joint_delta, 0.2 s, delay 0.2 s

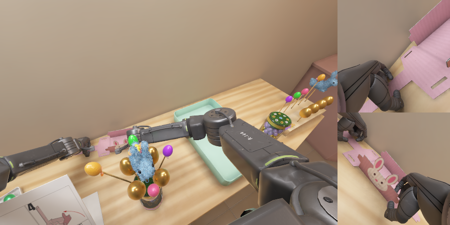R joints 63 18 -97 81 27 -60 81, 559 -14 38, 0 0 -100, 100 7 0, 12, tips 14 22 91, 14 57 91, 5 36 62, -8 34 55, -18 33 50. L joints 74 26 -124 59 49 -22 72, 638 202 -3, 0 0 -100, -100 9 0, 16, tips 14 -19 90, 14 -59 91, 5 -36 58, -9 -35 51, -18 -34 46. Torso joints 758. Base. Head -21 46. Camera 129 -29 670, 65 -25 -72, -36 -93 0

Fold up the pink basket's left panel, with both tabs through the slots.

R514509510510518493487496t500503500i500498500m500501500r500500500l500500500 L496496498492506504496485t499497499i500505499m500500499r500500500l500500499 B500500500
